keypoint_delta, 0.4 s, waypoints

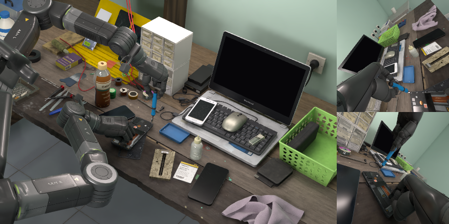R -51 1246 1375, 40 91 13, 90 -42 12, 0, tips 21 44 80, 17 48 125, 6 44 75, -10 40 66, -22 39 60. L 37 1126 1467, 4 100 5, -100 4 8, 3, tips 15 -34 124, 16 -58 126, 7 -45 62, -10 -43 56, -22 -42 51. Camera 1264, 4 63 77, 100 -7 0

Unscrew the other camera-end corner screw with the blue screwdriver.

R499500501497502499505498500t500500500i500499500m500500500r500500500l500500500 L505502501498500491480500519t501487496i502514495m500501501r500500500l501501501
